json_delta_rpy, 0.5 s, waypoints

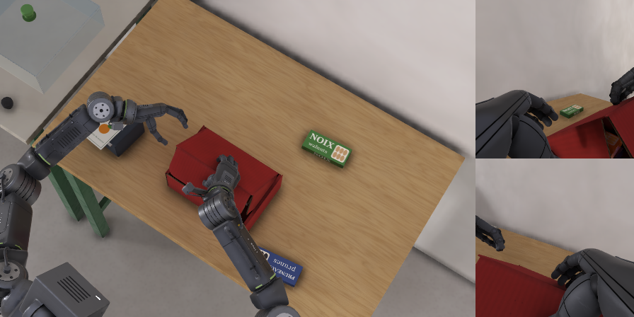R 594 2 183, 15 50 -85, 99 -2 16, 54, tips 12 6 104, 18 73 105, 3 72 105, -11 73 102, -23 75 92. L 635 153 166, -6 -77 -64, -90 32 -30, 55, tips 13 -5 104, 17 -73 105, 4 -73 105, -11 -73 102, -23 -75 92. Base. Camera -5 -433 1905, 35 21 -91, 55 -84 1

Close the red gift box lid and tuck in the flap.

{"right": {"position": {"x": 3.0, "y": -0.3, "z": -6.6}, "rotation": {"roll": -0.6, "pitch": -12.5, "yaw": -0.4}, "grip": 0.57, "thumb": {"thumb_x": -0.1, "thumb_y": 1.6, "thumb_z": 0.0}, "index": {"index_x": 0.0, "index_y": -8.0, "index_z": 0.0}, "middle": {"middle_x": 0.1, "middle_y": -4.2, "middle_z": 0.1}, "ring": {"ring_x": -0.1, "ring_y": 0.3, "ring_z": 0.1}, "little": {"little_x": 0.1, "little_y": -4.9, "little_z": 0.2}}, "left": {"position": {"x": -40.3, "y": 56.4, "z": -8.0}, "rotation": {"roll": 6.3, "pitch": -12.4, "yaw": 10.0}, "grip": 0.57, "thumb": {"thumb_x": 0.0, "thumb_y": -7.3, "thumb_z": 0.0}, "index": {"index_x": 0.0, "index_y": 5.0, "index_z": 0.0}, "middle": {"middle_x": 0.0, "middle_y": 4.3, "middle_z": 0.1}, "ring": {"ring_x": 0.0, "ring_y": 8.5, "ring_z": 0.0}, "little": {"little_x": 0.0, "little_y": 8.0, "little_z": 0.0}}, "base": {"forward": 0.1, "left": 0.2, "turn_left": 0.0}}
